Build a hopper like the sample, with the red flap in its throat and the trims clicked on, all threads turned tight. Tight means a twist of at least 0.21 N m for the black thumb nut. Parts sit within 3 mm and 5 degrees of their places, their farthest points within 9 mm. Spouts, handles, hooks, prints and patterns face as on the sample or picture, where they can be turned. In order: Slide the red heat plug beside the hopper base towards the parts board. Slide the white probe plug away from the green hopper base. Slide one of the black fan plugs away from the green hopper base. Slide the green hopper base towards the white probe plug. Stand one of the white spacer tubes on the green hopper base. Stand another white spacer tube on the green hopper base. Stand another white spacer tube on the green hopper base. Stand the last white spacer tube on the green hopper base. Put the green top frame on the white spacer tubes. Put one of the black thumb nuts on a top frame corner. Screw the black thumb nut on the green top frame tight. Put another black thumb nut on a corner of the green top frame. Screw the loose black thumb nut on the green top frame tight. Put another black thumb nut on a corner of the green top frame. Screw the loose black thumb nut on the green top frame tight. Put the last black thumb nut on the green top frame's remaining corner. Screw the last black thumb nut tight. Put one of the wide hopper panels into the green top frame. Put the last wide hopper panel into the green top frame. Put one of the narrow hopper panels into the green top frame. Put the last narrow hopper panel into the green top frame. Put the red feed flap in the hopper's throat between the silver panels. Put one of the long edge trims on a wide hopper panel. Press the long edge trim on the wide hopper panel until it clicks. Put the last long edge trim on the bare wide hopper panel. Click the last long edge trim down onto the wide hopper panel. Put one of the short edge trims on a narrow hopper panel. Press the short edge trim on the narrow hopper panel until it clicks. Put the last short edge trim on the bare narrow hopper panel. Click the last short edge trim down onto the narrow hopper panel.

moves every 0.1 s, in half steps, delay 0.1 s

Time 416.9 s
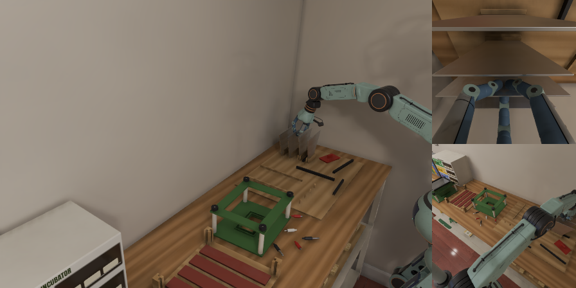C527 R616698684474595517410483459006t500490647i509505647m489507647e684622606

Rt500505500i495497500
Rt500502499i497499498m504498498
Rt500505496i492496494m510494495
Rt500509494i487493491m515491492
R500496500t500510494i486492490m516491491
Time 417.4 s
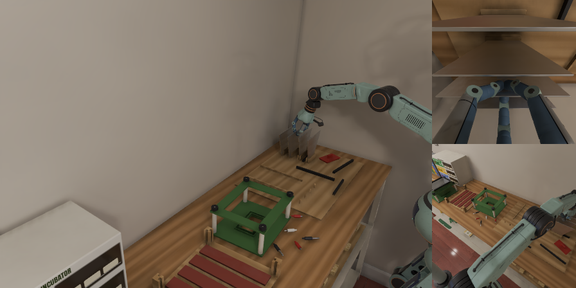C527 R616698684474595517410483459002t500493646i507503647m490506647e684622606

R500484500
R499468502
R500456500
R497454496
R485462481
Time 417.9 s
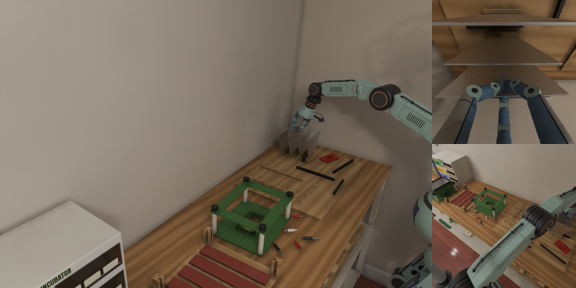C527 R616690684474595517410483459001t500493646i507502646m490506647e685619605

R471470464
R455476441502500501500
R445476426
R437476418501498503500
R434476417
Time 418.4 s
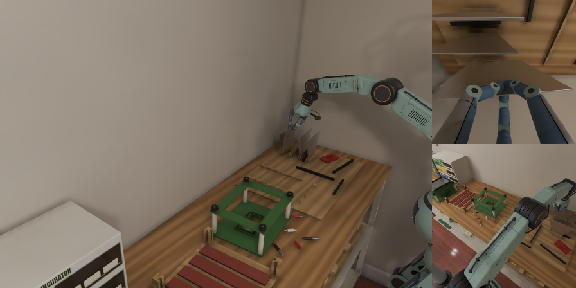C527 R603683668473595518411483459000t500493646i506502646m491505647e680609596

R436476420
R435476418501498503500
R436476416
R437476418
R435476418501498503500
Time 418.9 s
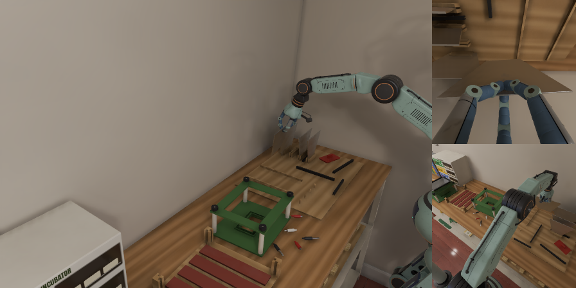C527 R586676645472594519411482458000t500493646i506502646m491505647e673605584

R438478417
R443476415
R446478409i486494492
R451478408501498503500
R456476408
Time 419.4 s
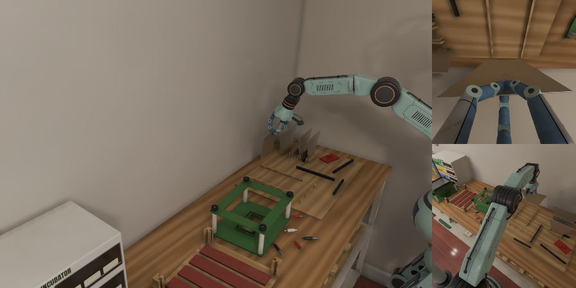C527 R570671621470594519412481456000t500493646i506502646m491505647e667604572

R462476404501498503500
R467478402
R473478400502498501500
R478478398
R484478396501498503500m513492491
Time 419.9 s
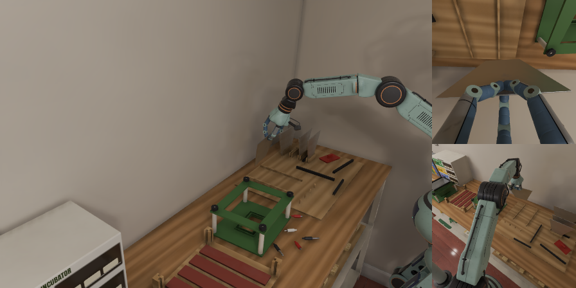C527 R562665594469593520413481455000t500493646i506502646m491506647e664599559

R488478396
R487478394
R486480396
R485480397501498503500
R488478396
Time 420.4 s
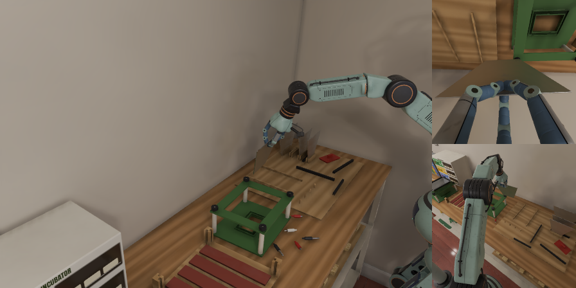C527 R558659565468592520413480454000t500493646i506502646m491505646e665595545

R489478395
R487480394
R487482398502498501500
R488482396501498503500
R487492398
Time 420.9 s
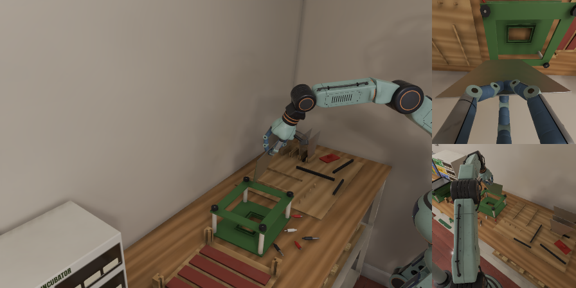C527 R555654536466592521414479453000t500493646i506502646m491505646e662597532

R487512407
R488552437
R492586471502498501500
R495600491
R496594498
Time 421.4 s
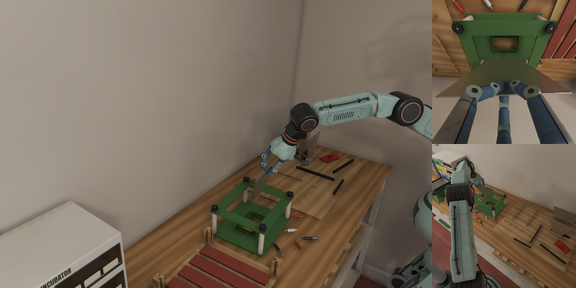C527 R552670522466592521415480452000t500493646i506502646m491505646e659605525

R497576501
R500550500
R500524500
R500508500
hold
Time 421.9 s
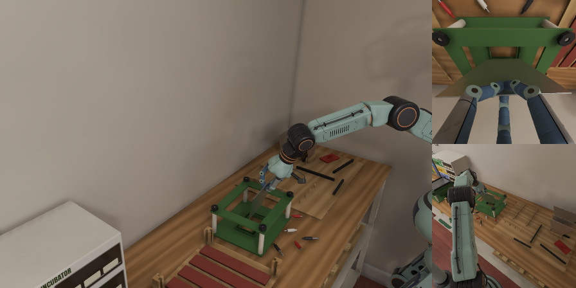C527 R552682522466592521415479452000t500493646i506502646m491505646e657608525

hold
hold
hold
hold
R509512495499502502500
